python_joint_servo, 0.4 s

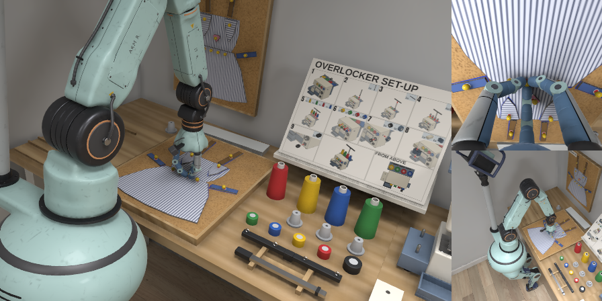R joints 5 21 135 2 16 -69, 316 -31 19, -1 0 -100, 47 88 0, 5, tips 0 -10 146, 10 5 146, -10 6 146. Torso joints 262. Base. Camera -525 -574 668, 78 40 -49, 50 -86 9
arm.servo_j([0.089, 0.360, 2.351, 0.042, 0.287, -1.205])
arm.gripper.move(0.005)
arm.move_thumb(0.000, -0.010, 0.146)
arm.move_index(0.010, 0.005, 0.146)
arm.move_middle(-0.010, 0.006, 0.146)
torso.move(0.262)
base.move(0.000, 0.000, 0.000)

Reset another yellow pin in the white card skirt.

arm.servo_j([0.096, 0.313, 2.303, 0.035, 0.389, -1.294])
arm.gripper.move(0.000)
arm.move_thumb(0.000, -0.004, 0.144)
arm.move_index(0.000, 0.000, 0.141)
arm.move_middle(0.000, 0.000, 0.141)
